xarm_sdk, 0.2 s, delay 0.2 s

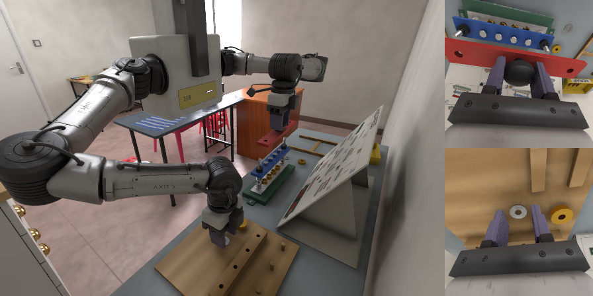R 438 -307 34, 0 -1 -100, -5 100 -1, 38. L 415 27 217, 0 0 -100, -1 100 0, 42. Base. Camera 676 -587 472, -56 68 -47, 78 62 -4
right.set_servo_cartesian([437.8, -306.6, 34.4, -179.6, -0.3, -177.2])
right.set_gripper_position(348)
left.set_servo_cartesian([415.3, 26.9, 216.9, 180.0, 0.0, -179.5])
left.set_gripper_position(378)
base.move(0.0, 0.0, 0.0)

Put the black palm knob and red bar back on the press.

right.set_servo_cartesian([437.6, -306.6, 34.3, -179.6, -0.3, -177.2])
left.set_servo_cartesian([414.9, -2.3, 187.1, 180.2, 0.1, -179.6])
left.set_gripper_position(293)
base.move(0.1, -0.1, 0.0)
